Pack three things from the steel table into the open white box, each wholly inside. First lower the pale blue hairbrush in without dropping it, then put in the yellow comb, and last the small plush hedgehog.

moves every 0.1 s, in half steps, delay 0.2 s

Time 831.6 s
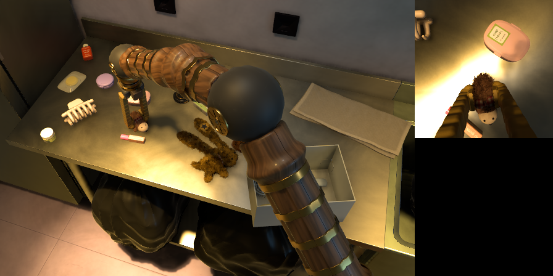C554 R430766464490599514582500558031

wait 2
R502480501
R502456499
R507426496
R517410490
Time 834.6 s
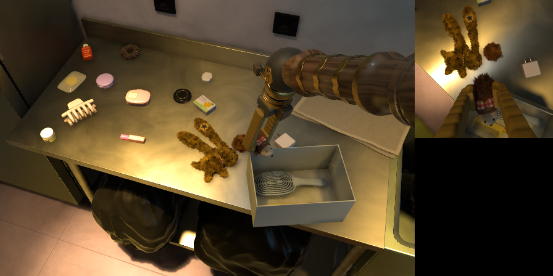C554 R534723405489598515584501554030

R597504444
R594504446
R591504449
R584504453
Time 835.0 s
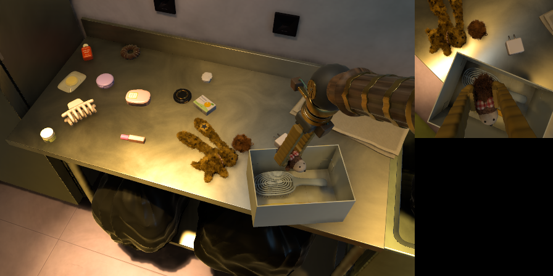C554 R555724393489598515584501554030

R564502464
R544502477
R522500488
hold
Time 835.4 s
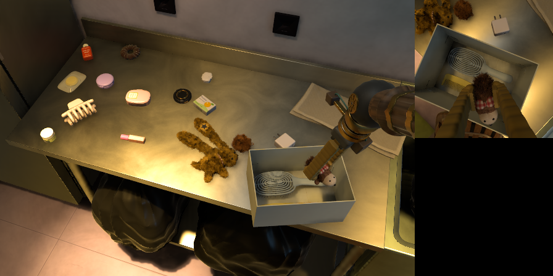C554 R571725384489598515584501554030

hold
R499500502499502498500
hold
hold
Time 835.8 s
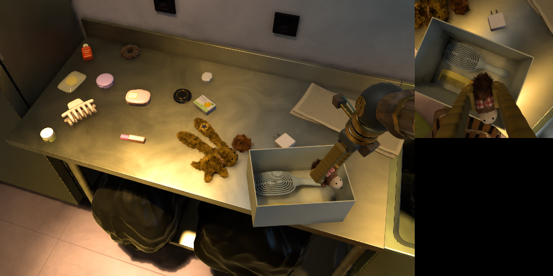C554 R572725383490598515584500554030

R500518500
R500538500
R500560500
R502574501
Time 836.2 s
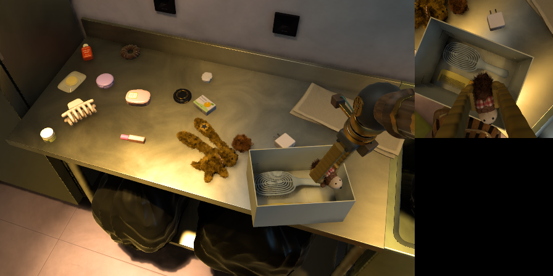C554 R572728383491599514584500554030

R500582500
R500582500
R500582500
R500578500
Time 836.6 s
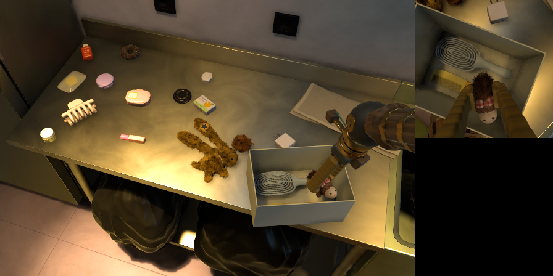C554 R572744383491599514584500554030

R500566500
R500550500
R500536500
R500524500502500501540
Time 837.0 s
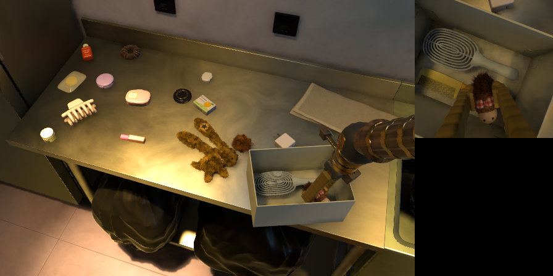C554 R572760383491599514584500554030

R501512498500500500540
R500502500500500500540
R500500500500500500540
hold
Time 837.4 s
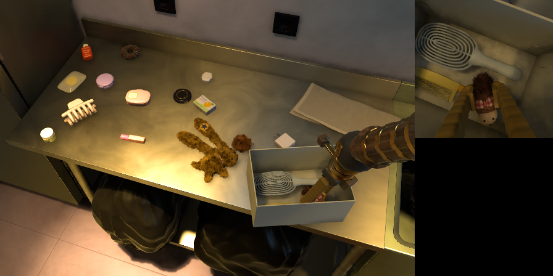C554 R572764383491599515584500554036

hold
hold
hold
hold
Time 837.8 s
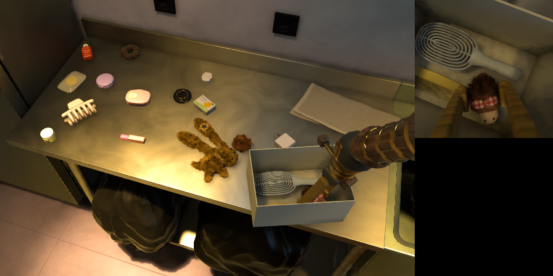C554 R572764383491598515584500554067

hold
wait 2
R500482500
R500460500
R500436500
